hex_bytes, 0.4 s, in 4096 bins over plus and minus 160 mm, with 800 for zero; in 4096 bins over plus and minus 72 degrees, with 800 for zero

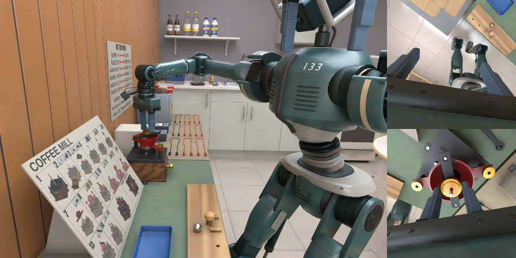R -172 272 989, 1 100 1, -74 0 67, 37. L 182 -25 410, 0 100 0, -43 0 90, 110. Base. Camera 1224, 1 26 96, 100 -3 0

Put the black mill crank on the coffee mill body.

8388255F480080386DA9A800800800800800800000800800800
